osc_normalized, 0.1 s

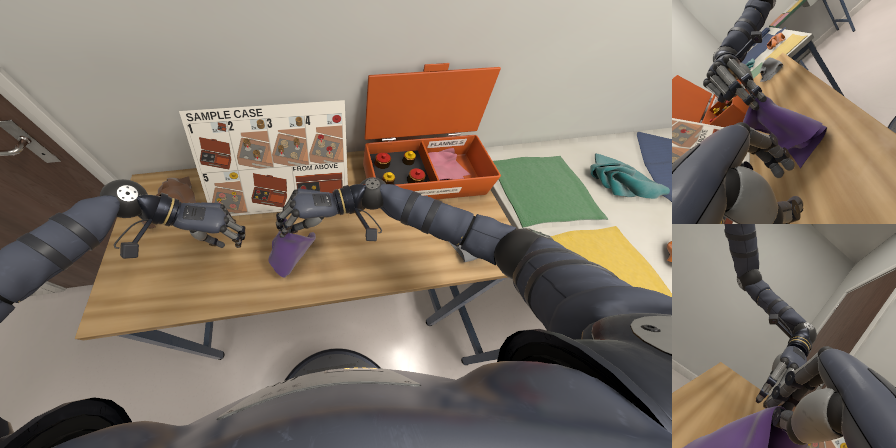R 445 67 996, -6 72 -69, -6 68 73, 0, tips 15 38 125, 25 49 125, 6 49 126, -10 43 56, -22 42 51. L 455 210 953, -1 -17 -99, 4 98 -17, 28, tips 15 -25 124, 24 -68 125, 6 -68 125, -10 -40 66, -21 -39 60. Base. Head -8 58. Camera 118 -9 1525, 52 -7 -85, -14 -99 0

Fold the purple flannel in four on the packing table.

[0.000, 0.000, 0.000, 0.000, 0.000, 0.000, 1.00, 0.000, 0.000, 0.000, 0.000, 0.000, 0.000, 0.000, 0.000, 0.000, 0.000, 0.000, 0.000, 0.000, 0.000, 0.000, 0.000, 0.000, 0.000, 0.000, 0.000, 0.000, 0.40, 0.000, 0.000, 0.000, 0.000, 0.000, 0.000, 0.000, 0.000, 0.000, 0.000, 0.000, 0.000, 0.000, 0.000, 0.000, 0.000, 0.000, 0.000, 0.000, 0.000]
